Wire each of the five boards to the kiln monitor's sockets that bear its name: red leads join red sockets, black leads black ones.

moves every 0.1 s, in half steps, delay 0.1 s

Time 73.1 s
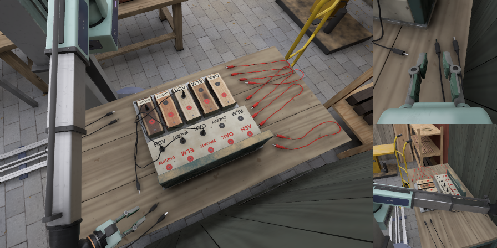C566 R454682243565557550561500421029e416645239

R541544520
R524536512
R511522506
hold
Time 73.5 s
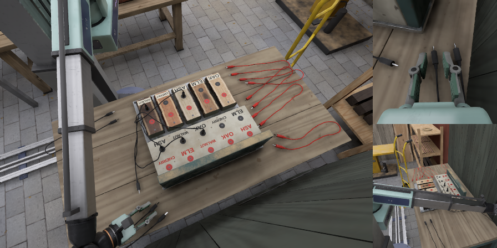C566 R463690247565557551562500421029e422652242

hold
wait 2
R500500500500500500471
hold
hold
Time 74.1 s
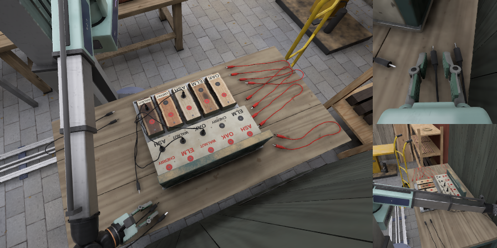C566 R464691247565557550562500421029e423653242

hold
hold
hold
R495490506499500504500
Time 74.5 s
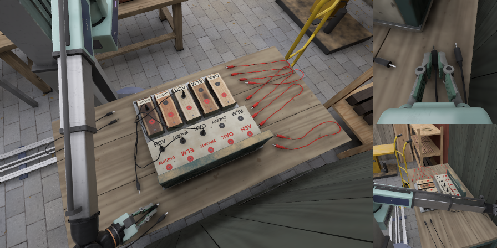C566 R464691247565557550562500421012e423653242

R483472515495500509500
R466450532489500514500
R447432553486498517500
R440422572484498520500
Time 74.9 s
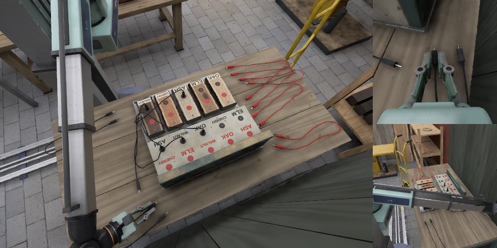C566 R462689248563560550562500421011e422648245

R438414586485498522500
R449412595484498523500
R463410601484498523500
R482412606482498522500
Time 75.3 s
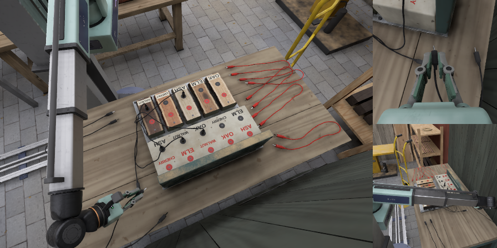C566 R452675261555572543562500422011e417630261

R496412610482498522500
R511414611482498522500
R522418610482498522500
R532422610484498523500
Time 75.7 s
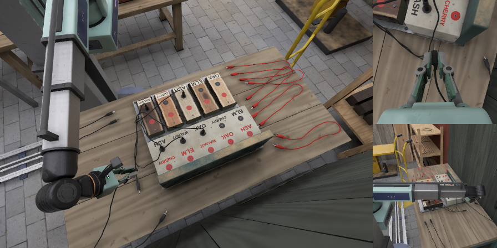C566 R450662276546581537563500422011e420612283

R539426611484496523500
R543430612482496522500
R547434614481496523500
R550440617481496523500
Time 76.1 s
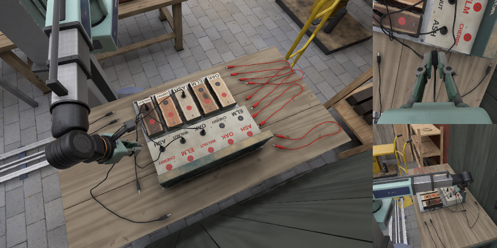C566 R455648296533590528564500423011e429598304

R550446620480496525500
R550454623479496526500
R551462625476496527500
R547474627473496530500
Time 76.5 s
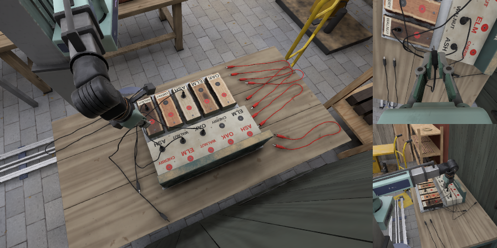C566 R463639316520596518566500425011e441587328

R544488628472494531500
R537504623471494533500
R531522615470494535500
R524540601467494535500
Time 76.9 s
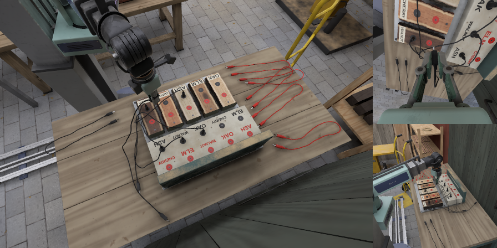C566 R470636336502600502568500427011e454584354

R517558588467494535500
R514576573467494535500
R512592558467492535500
R511606544465492534500
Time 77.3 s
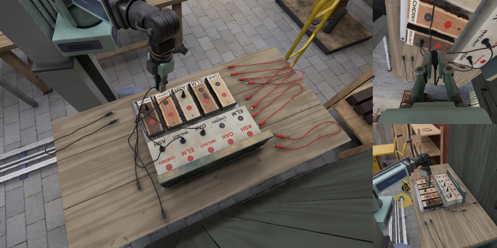C566 R473644351483597484570500429011e464592376

R509618533465492534500
R510612523469494529500
R509594515474494523500
R505564509483496515500
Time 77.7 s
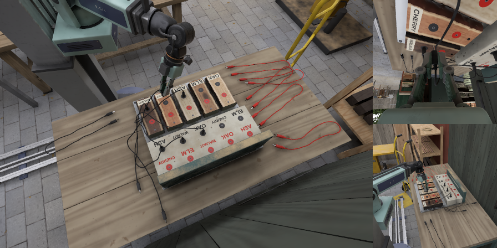C566 R475662357466587465573500432011e472611390

R502536504
hold
R500504500
hold
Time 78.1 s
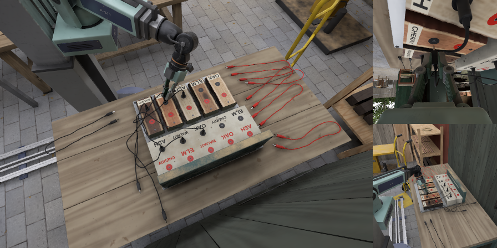C566 R475670358462582457574500433011e475620394

hold
R501506498
R501514498
R501522498
R501528498
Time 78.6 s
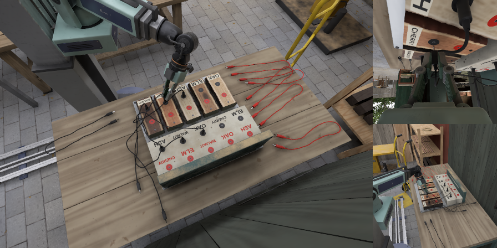C566 R475671358462582458574500433011e475621394

hold
R502514501
hold
hold
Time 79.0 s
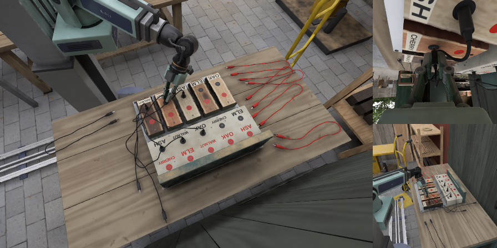C566 R475674358461582457574500433011e476623394

hold
hold
R501514498
R501526498
R501526498
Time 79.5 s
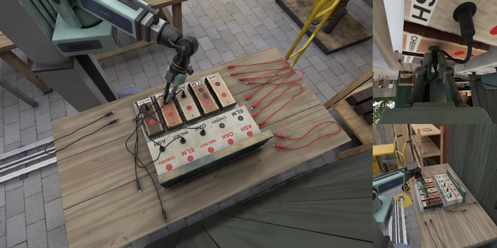C566 R475675359461582457574500433011e476624394

hold
R503506497
R503498497
hold
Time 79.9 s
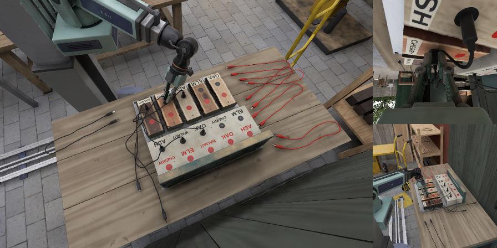C566 R475676359461581457574500433011e476625394

hold
hold
R504498498500500500518
hold
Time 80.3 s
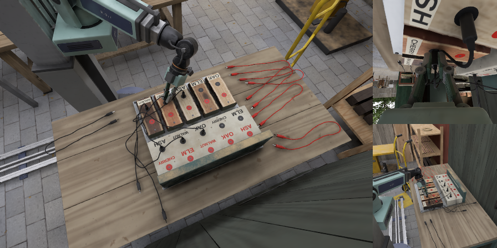C566 R475676359461582458574500433011e476625394

hold
R500498500
R502496501
R508480509504506495500
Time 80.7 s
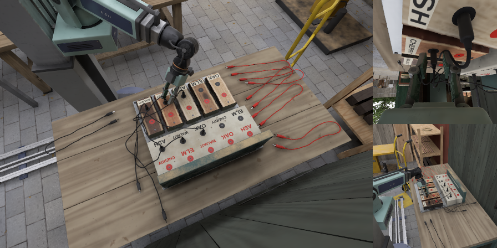C566 R476676358461582458574500433030e476624394

R517460517508514491500
R525438523514524486500
R531422522518530481500
R529418515519536477500
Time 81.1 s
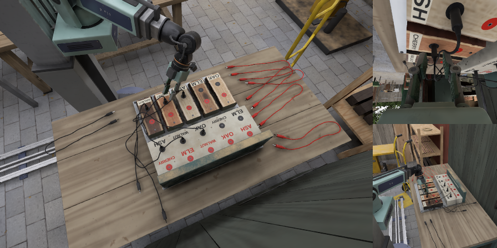C566 R478671360462585463570500428030e477619393

R523420506517538475500
R516428493517540473500
R511436480517540473500
R502444466515540471500
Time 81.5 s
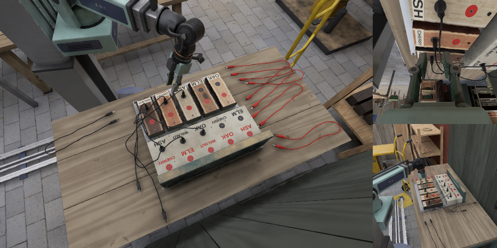C566 R482657362469593481551499414030e479605386

R495452455513540472500
R487460443511540470500
R481466431508540471500
R476472419508538471500
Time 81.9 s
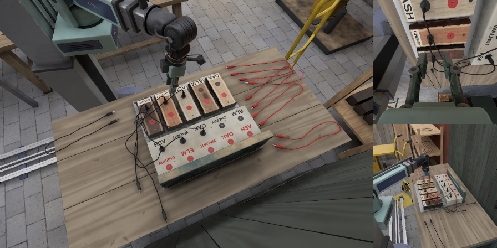C566 R482649354482598494531500405030e473596375

R470478409507538469500
R467486401504538470500
R462490395502540468500
R459496388499540469500
